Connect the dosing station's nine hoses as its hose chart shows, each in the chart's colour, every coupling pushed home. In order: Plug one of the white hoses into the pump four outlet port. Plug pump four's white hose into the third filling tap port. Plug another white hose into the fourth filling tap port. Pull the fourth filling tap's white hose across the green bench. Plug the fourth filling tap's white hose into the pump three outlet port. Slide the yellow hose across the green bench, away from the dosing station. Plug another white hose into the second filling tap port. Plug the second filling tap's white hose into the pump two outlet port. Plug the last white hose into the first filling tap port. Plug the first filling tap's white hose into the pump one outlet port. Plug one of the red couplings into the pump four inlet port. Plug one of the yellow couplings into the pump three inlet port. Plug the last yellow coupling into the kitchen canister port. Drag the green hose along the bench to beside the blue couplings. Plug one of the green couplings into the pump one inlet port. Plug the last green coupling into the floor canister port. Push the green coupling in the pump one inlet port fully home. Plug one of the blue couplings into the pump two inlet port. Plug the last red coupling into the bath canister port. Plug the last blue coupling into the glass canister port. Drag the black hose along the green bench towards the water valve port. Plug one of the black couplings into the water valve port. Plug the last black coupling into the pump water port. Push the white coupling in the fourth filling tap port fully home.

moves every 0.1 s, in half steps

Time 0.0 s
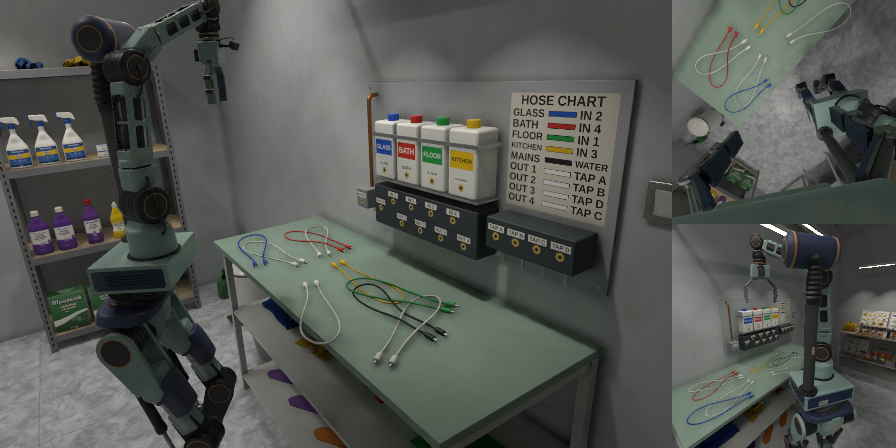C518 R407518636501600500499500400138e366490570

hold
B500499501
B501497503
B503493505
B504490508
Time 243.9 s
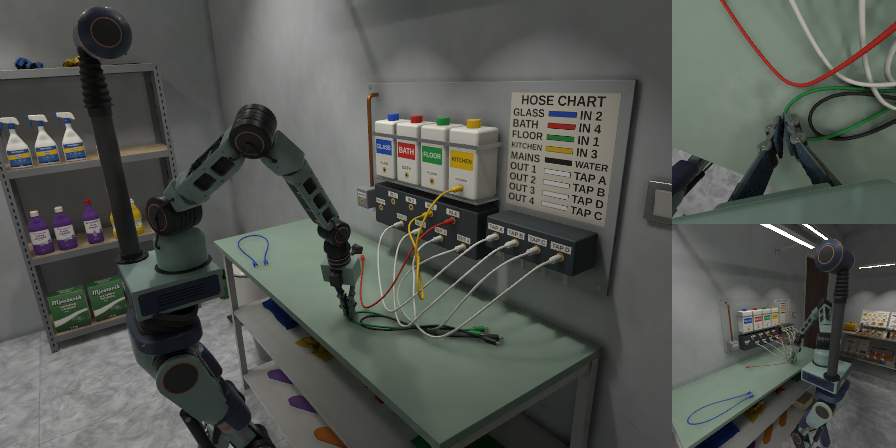C518 R501667553510597522591500459005e456528503

R463494518498504500500
R455494522498504500500
R452492534500506502500
R448490547500508502500
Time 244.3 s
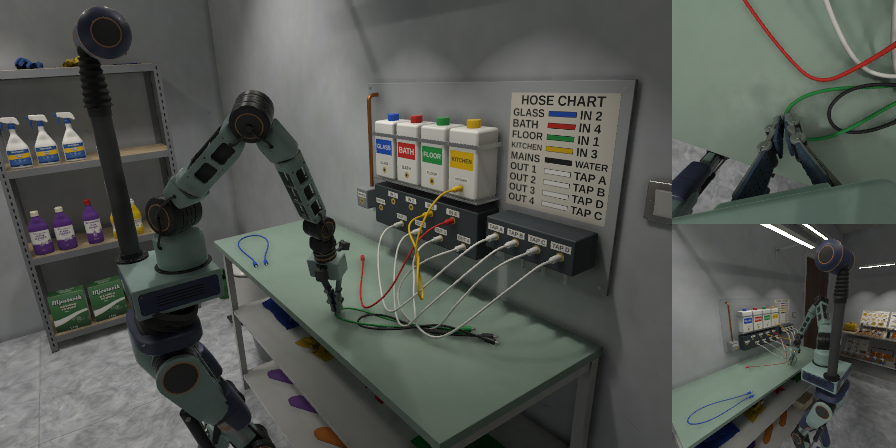C518 R491665559511597522589500455005e455521513

R449490555500512502500
R449492559500514502500
R451494561500514502500
R453494562498516500500
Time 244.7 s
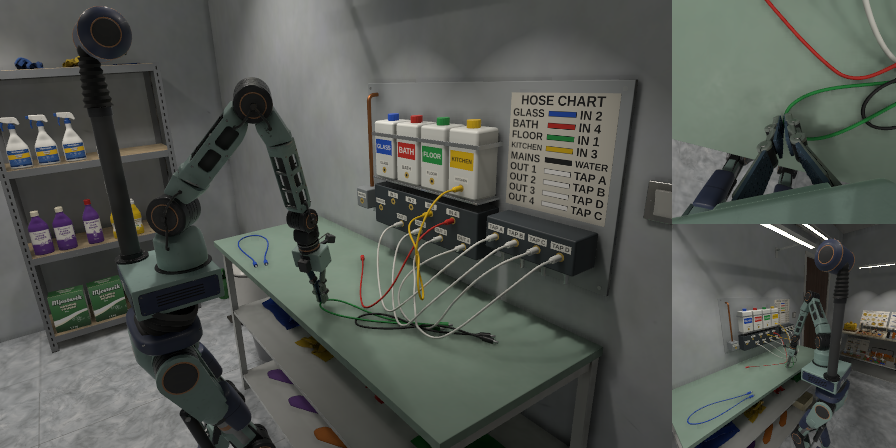C518 R482664570512597521585501448004e452513534

R455496564498518500500
R459498566500516500500
R459500568500516500500
R463498570500516500500
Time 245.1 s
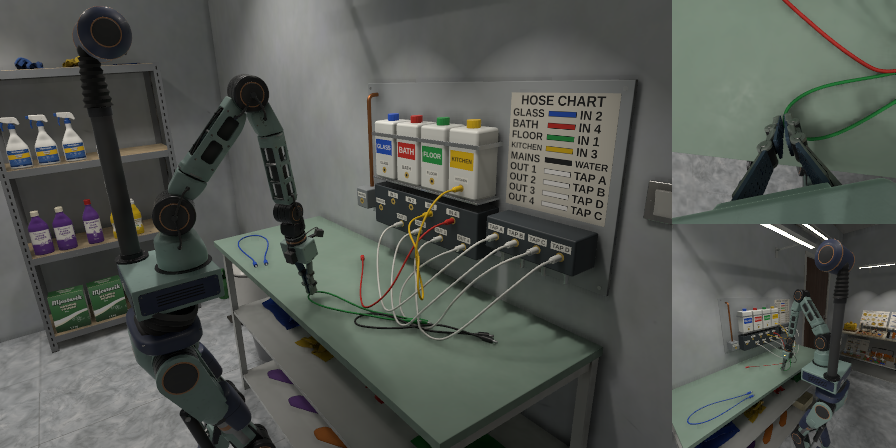C518 R472663587515597518576500436004e445510558

R465500570500518500500
R466500572500518502500
R468500572500516500500
R470500574500516500500
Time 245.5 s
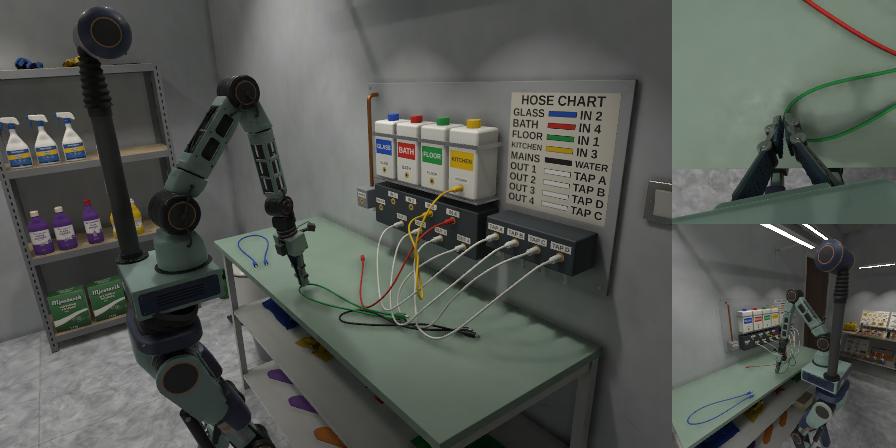C518 R466663600517597516568500427004e436510575

R470502574500516500500
R470502572500514500500
R470502574500514500500
R470502572500514500500
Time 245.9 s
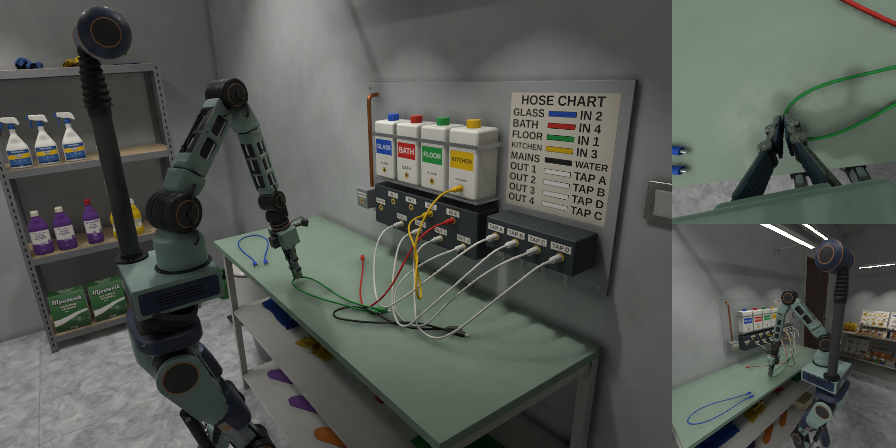C518 R458663619519597514558500419004e425512588

R469506570500512500500
R471508566502512500500
R475508559502510500500
R479506553500508500500
